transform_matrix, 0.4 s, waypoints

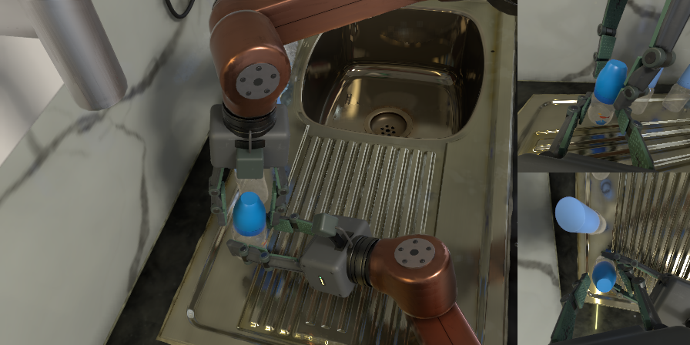R 723 153 967, 15 9 -99, -93 -33 -17, 63. L 723 158 910, 93 -21 -31, -25 -96 -13, 52. Camera 491 534 1578, 30 -57 -77, -94 -30 -15
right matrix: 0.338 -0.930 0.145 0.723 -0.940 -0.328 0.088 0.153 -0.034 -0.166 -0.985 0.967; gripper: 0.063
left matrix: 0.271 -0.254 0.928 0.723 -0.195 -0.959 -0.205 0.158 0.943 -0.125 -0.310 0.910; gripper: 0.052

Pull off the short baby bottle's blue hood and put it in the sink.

right matrix: 0.338 -0.930 0.146 0.722 -0.941 -0.328 0.088 0.153 -0.033 -0.167 -0.985 0.967; gripper: 0.023
left matrix: 0.271 -0.254 0.928 0.723 -0.194 -0.959 -0.206 0.158 0.943 -0.124 -0.309 0.911; gripper: 0.044
